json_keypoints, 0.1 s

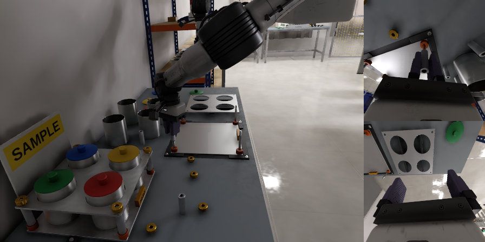R 331 -338 325, 0 0 -100, 0 -100 0, 94. L 478 172 95, 0 0 -100, 78 -62 0, 17. Base. Camera 421 908 471, 3 -91 -42, -100 0 -5
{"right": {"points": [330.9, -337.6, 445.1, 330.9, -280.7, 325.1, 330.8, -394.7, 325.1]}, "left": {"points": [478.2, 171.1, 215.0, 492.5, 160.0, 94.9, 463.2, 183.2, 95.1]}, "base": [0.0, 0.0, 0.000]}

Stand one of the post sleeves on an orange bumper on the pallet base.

{"right": {"points": [330.9, -337.7, 445.1, 331.0, -280.8, 325.1, 330.9, -394.8, 325.2]}, "left": {"points": [477.1, 171.3, 191.0, 488.5, 162.4, 71.0, 465.2, 181.0, 71.1]}}
